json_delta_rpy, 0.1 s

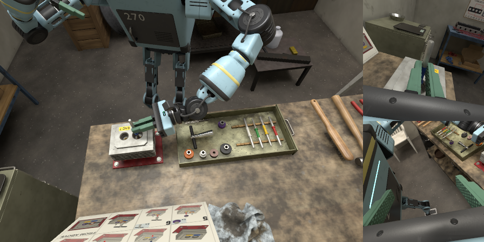R 312 -99 382, -11 83 -55, 99 2 -16, 110. L 627 137 159, 46 -87 -16, -88 -47 0, 9. Base. Camera 913 393 720, -51 -17 -84, -24 97 -5

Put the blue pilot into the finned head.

{"left": {"position": {"x": 0.3, "y": -0.1, "z": -7.7}, "grip": 0.00}}
